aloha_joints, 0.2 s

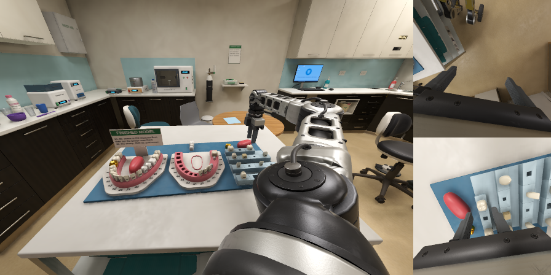R joints 68 100 -70 57 -85 90 100, 222 -726 953, 0 1 -100, -62 79 0, 43. L joints -14 139 39 86 138 -105 26, 377 298 1241, 0 0 -100, 0 100 0, 110. Torso joints 386. Base. Head -58 28. Camera 88 -77 1288, 47 -75 -47, -85 -53 0
[-0.253, 2.433, 0.673, 1.497, 2.407, -1.824, 0.454, 1.00, 1.186, 1.745, -1.228, 0.996, -1.490, 1.578, 1.737, 0.39, 0.386, 0.000, 0.000, 0.000, -1.014, 0.488]

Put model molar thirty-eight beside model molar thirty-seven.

[-0.252, 2.432, 0.673, 1.497, 2.407, -1.824, 0.454, 1.00, 1.175, 1.742, -1.257, 0.995, -1.471, 1.545, 1.736, 0.39, 0.386, 0.000, 0.000, 0.000, -1.013, 0.488]
